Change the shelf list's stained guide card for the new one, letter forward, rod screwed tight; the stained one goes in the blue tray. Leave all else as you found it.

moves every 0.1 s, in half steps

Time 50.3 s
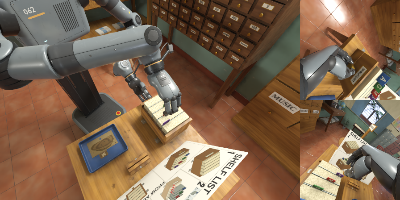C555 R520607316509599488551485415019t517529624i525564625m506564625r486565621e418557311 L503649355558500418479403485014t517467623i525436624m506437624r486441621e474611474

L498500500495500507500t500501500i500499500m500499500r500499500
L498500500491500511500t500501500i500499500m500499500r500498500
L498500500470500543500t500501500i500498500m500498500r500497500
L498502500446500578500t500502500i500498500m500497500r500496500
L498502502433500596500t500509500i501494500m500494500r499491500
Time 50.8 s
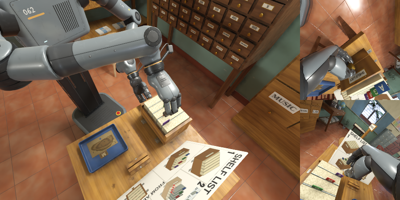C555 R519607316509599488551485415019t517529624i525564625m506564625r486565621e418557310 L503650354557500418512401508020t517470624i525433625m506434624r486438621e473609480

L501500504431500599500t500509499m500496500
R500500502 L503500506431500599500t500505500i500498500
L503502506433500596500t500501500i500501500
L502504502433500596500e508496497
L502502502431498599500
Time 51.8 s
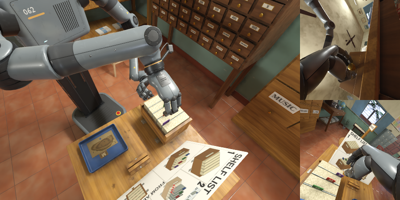C555 R520607316509599488551485415019t517529624i525564625m506564625r486565621e418557310 L503651355557500418557572540031t517477624i526430625m506430625r485430621e468615475

L495504497433498596500
L495502497431498597500e451544450
L496500499431498597500
L493500497433498596500
L493500497433498598500e443524480
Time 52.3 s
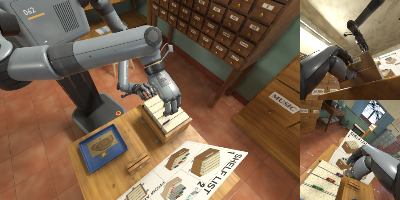C555 R520607316509599488551485415019t517529624i525564625m506564625r486565621e418557311 L503651354557500418473594481031t517477624i526430625m506430625r485430621e454627463

L495500497431498599500
L496498499431498599500
L498498498431498599500e444512506
L498498498433498596500
L498498498433498596500e452504515
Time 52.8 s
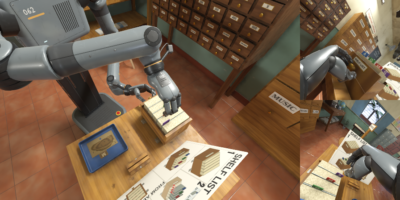C555 R519607316509599488551485415019t517529624i525564625m506564625r486565621e418557311 L502650354557500418418511443031t517477624i526430625m506430625r485430621e440630463

L498498500438498590500
L498496500461500556500
hold
hold
hold
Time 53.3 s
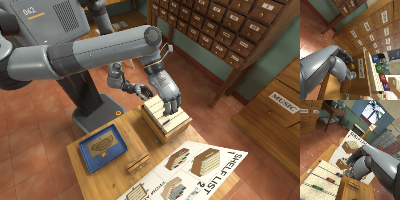C555 R520607316509599488551485415019t517529624i525564625m506564625r486565621e418557310 L502650354557500418425459448031t517477624i526430625m506430625r485430621e434630465

hold
L500500500500500500500
Lt500494500i499506500m500505500r500504500
L500502500502500498500
Lt500495500i499506500m500505500r500504500
L500500498502500498500t500495500i500502500m500505500r500504500
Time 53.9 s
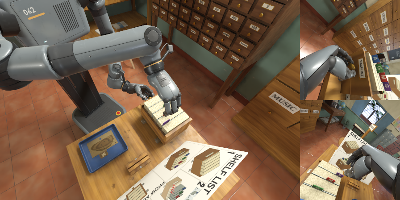C555 R520607316509599488551485415019t517529624i525564625m506564625r486565621e418557310 L502650354557500418425460448020t517471624i525435625m506435625r486435621e434630465

L500500498502500498500t500496500m500505500r500504500
L500500498503500495500t500496500m500505500r500504500
Lt500494498i499507498m500502499r501506500
L500500498502500498500t502482494i499514496m500505498
L500502500517500475500t503471488i498519493m500508496
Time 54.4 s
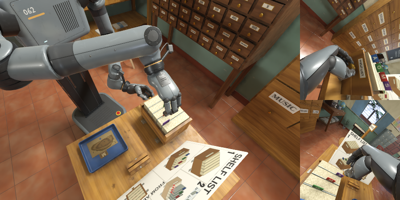C555 R520607316509599488551485415019t517529624i525564625m506564625r486565621e418557311 L502650354557500418423466446015t517468623i525436625m506438625r486442621e434630465

L500504500544502437500t504469486i498520492m500509496e529498490
L500506500562502412500t504471488i498519493m500509496r500502500
L500506502569502403500t504469486i498521492m500510496
L500504502569502401500r500501500e557492490
L502504502571502399500
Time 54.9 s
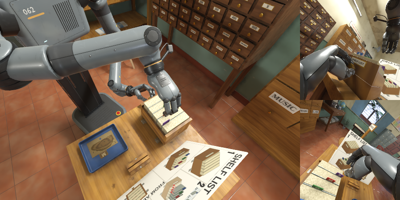C555 R519607316509599488551485415019t517529624i525564625m506564625r486565621e418557310 L502651354557500418430553452013t516467623i525436625m506438625r487444621e445629461

L503502504569502401500
L503502504569502401500e559478514
L505500503569502401500
L505498505569502401500
L505498505569500401500e557458548
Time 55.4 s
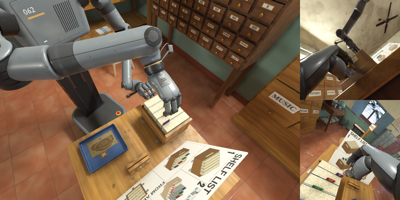C555 R519607316509599488551485415019t517529624i525564625m506564625r486565621e418557310 L503651354557500418517598513013t516467623i525437625m506438625r487444621e459624466

L503496506569500401500
L503494504569502401500
L503494504569502401500
L501494504569502401500
L498492502569502401500e519448552
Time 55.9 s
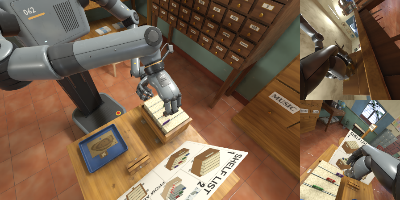C555 R520607316509599488551485415019t517529624i525564625m506564625r486565621e418557310 L503651355557500418580523556013t516467623i525437625m506438625r487444621e470611481

L498492500571502399500e508460543
L496494501569502401500t506469486e496480529
L494494499569502401500
L494496499569502401500
L493496497569502401500
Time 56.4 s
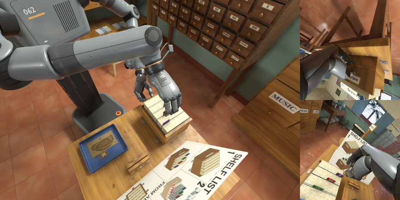C555 R520607316509599488551485415019t517529624i525564625m506564625r486565621e419557311 L503650355557500418551422535013t516467623i525437625m506438625r487444621e470606486

L492498497569502401500e509520464
L493500497567502402500
L494500499569500401500
L494500499554500424500
L494500499527500462500
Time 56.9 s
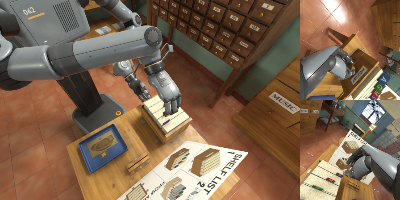C555 R520607316509599488551485415019t517529624i525564625m506564625r486565621e418557311 L503650355557500418476404483013t517467623i525437625m506438625r487444621e474611474

hold
hold
hold
L496500499496500503500t502484495i499511497m500505498
L498500500497500505500t499500500i500501500m500501500
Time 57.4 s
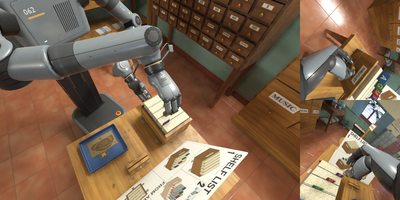C555 R520607316509599488551485415019t517529624i525564625m506564625r486565621e418557311 L503650355558500418475405483014t517468623i525436625m506438625r487444621e474612473

L500498500495502507500t500501500i500499500m500499500r500499500
L500498500490500514500t500501500i500499500m500499500r500498500
L500500500468500545500t501501500i500498500m500498500r500497500
L502502502446500578500t501502500i500498500m500498500r500496500e485480553
L502500502435500596500t500508499i501493499m500493499r499491500
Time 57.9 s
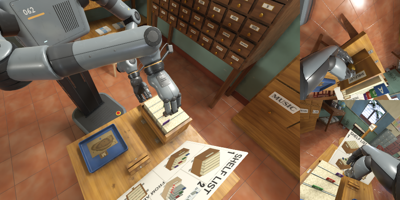C555 R519607316509599488551485415019t517529624i525564625m506564625r486565621e418557310 L503650354557500418517402511021t517471624i525433625m506434625r486440621e472609480

L501500504431500599500t500508499i500495499m500495499r499491500
L503500504429498601500t500505500i500498500r499491500
L503502504431498601500i500501500
L502502502431500599500t500499501
L504502501429500597500
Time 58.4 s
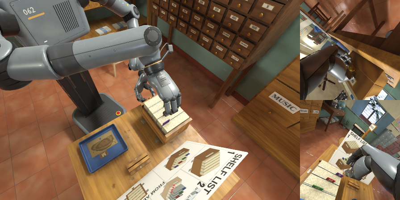C555 R519607316509599488551485415019t517529624i525564625m506564625r486565621e418557310 L503650355557501418577466554031t517477624i526430625m506430624r485430621e470606486

L504502501431498597500t500499500e510516468
L500504502431498599500
L500504500431498597500
L498504498431500599500
L495502497431500597500e465554440
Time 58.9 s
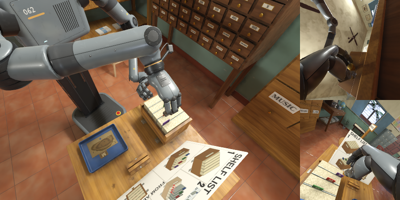C555 R520607316509599488551485415019t517529624i525564625m506564625r486565621e418557310 L503651355557501418558570541030t517476624i526430625m506430624r485429621e468615475

L495500497431498597500
L495502497431496599500
L497500496431496599500e447538455
L495500497431498599500
L497498496431498597500
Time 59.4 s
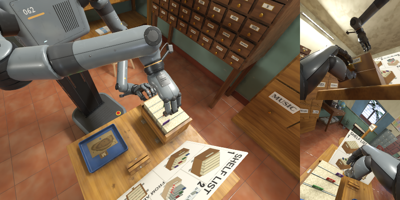C555 R519607316509599488551485415019t517529624i525564625m506564625r486565621e418557311 L502651354557500418473595482030t517476624i526430625m506430624r485429621e455626463

L498498498431498599500
L498498498431498599500e445516500
L498498498431496599500
L498498498433498598500e447506512
L500498500433498598500
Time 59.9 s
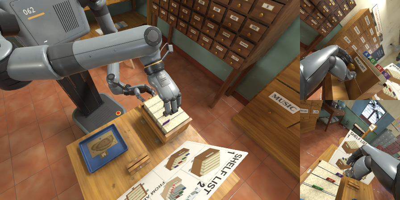C555 R519607316509599488551485415019t517529624i525564625m506564625r486565621e418557311 L502650353557500418418500443030t517476624i526430625m506430624r485429621e440630463

L500498500438498590500e462500517
L498498500461500556500
L498498500
L500500500498500502500
hold
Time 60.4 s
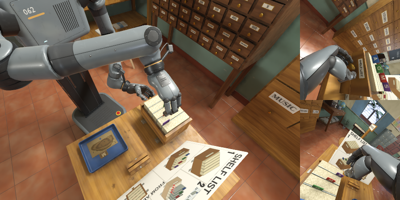C555 R520607316509599488551485415019t517529624i525564625m506564625r486565621e418557310 L502650354557500418425459448030t517476624i526430625m506430624r485429621e435630465

hold
Lt500497500i500503500m500502500r500502500
L500500500504500497500t500495500i500505500m500504500r500504500
Lr500504500
L500500500502500498500t500496500i500505500m500504500r500504500
L500500500501500496500t500496500i500505500m500504500r500504500
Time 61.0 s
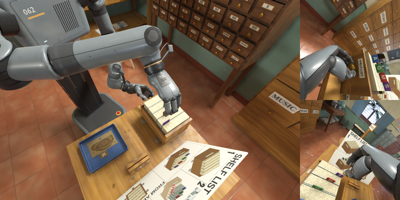C555 R520607316509599488551485415019t517529624i525564625m506564625r486565621e418557310 L502650354557500418425461447021t517472624i525434625m506434624r486434621e435630465

Lt500496500i500500499m500504500r500504500
L500498500502500498500t500498500i500499499m500504500r500504500
L498498498507500491500t500495499i500505499m500501500r501506500
L500502500530502457500t502483494i499512497m500504498
L500504500556502421500t502477491i499516496m500506497e534500485
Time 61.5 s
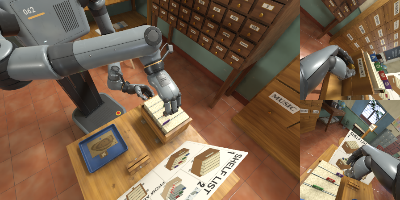C555 R519607316509599488551485415019t517529624i525564625m506564625r486565621e418557310 L502650354557500418420478444015t517468623i525436624m506437625r486441621e436630464

L500504500567502404500t503475490i499516495m500507497
L500504500569502401500t503473489i499518494m500508497
L502504502569502403500t504471487i498519493m500509496e555490490
L502504502569500401500
L503502504569502401500
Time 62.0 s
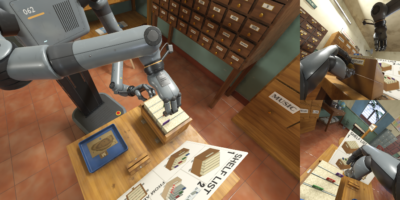C555 R519607316509599488551485415019t517529624i525564625m506564625r486565621e418557310 L502651354557501418441570460013t516467623i525437625m506437624r486442621e450628461

L505500503569502401500e562476522
L505500505569502401500
L505498505569502401500
L505496505569500401500e553452549
L505496505569500399500
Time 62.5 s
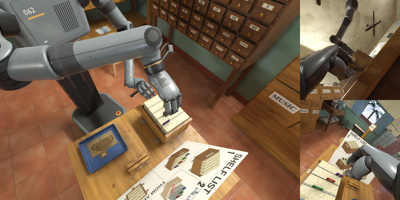C555 R520607316509599488551485415019t517529624i525564625m506564625r486565621e418557310 L503651354557500418535591525013t516467623i525437625m506437624r486442621e464620470

L503494504569502401500
L503494504569502401500
L500492502569500401500e526446557
L500492502569500399500e513456549
L498492500569502401500
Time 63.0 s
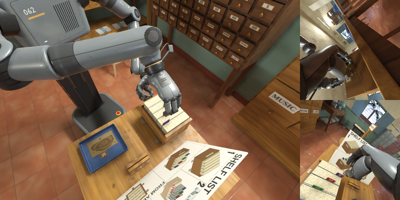C555 R520607316509599488551485415019t517529624i525564625m506564625r486565621e418557311 L504651355558500418581512557013t516467623i525437625m506437624r486442621e472607484

L496492501569502403500
L494494499569502401500
L494494499569502399500
L493496497567500402500
L493498497567500404500e510524458
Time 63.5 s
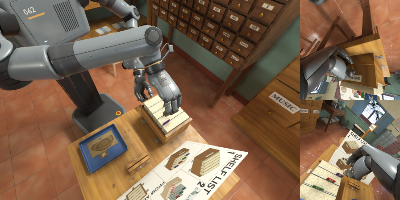C555 R520607316509599488551485415019t517529624i525564625m506564625r486565621e419557311 L504650355557500418535410525013t516467623i525437625m506437624r486442621e471608484

L493498497569502401500
L493500497564502408500
L494500499538500442500
L494500499513500480500
Li498520492
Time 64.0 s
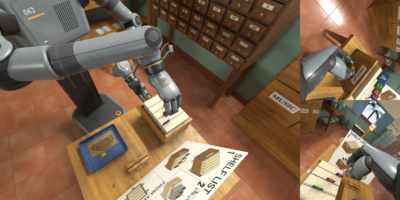C555 R520607316509599488551485415019t517529624i525564625m506564625r486565621e418557311 L503650355557500418474405482013t516467623i525437625m506437624r486442621e474612473

hold
L496500499t504478492i499515495m500507498
L496500499499500504500t501492498i500505499m500502499
L498500500497500507500t500501500i500499500m500499500r500499500
L500498500495500507500t500501500i500499500m500499500r500498500
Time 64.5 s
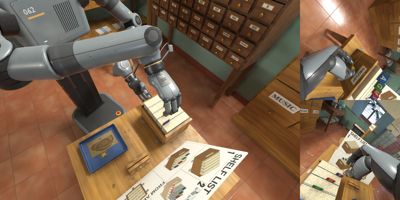C555 R520607316509599488551485415019t517529624i525564625m506564625r486565621e418557311 L503650355557501418476404483016t516468623i525436625m506436624r486442621e474612473

L500498500490500512500t500501500i500499500m500499500r500497500
L500502500468500543500t500502500i500498500m500498500r500497500e490490532
L502502500446500578500t500507500i500495500m500495500r499493500
L500502502435500596500t501508500i501494499m500494500r499490500
L501502504433500596500i500497500m500497500
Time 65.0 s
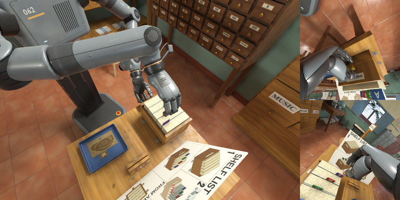C555 R519607316509599488551485415019t517529624i525564625m506564625r486565621e418557310 L503650354557500418534409523030t517476623i526429625m506429625r486432621e472608482

L503502504431500599500t500502500
L502502502433500596500i500501500m500501500
L502502502431498599500
L502504502431498599500e516498486
L502504502433500596500
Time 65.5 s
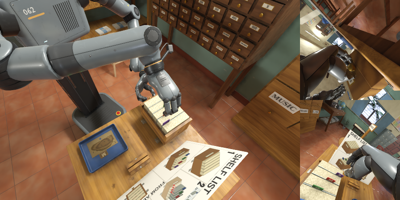C555 R519607316509599488551485415019t517529624i525564625m506564625r486565621e418557310 L503651355557500418582496557030t516476623i526430625m506430625r485430621e471606485

L502504502433498596500
L500502500433498596500
L498502498431498597500
L495502497431498597500
L495502497431498597500e459552441
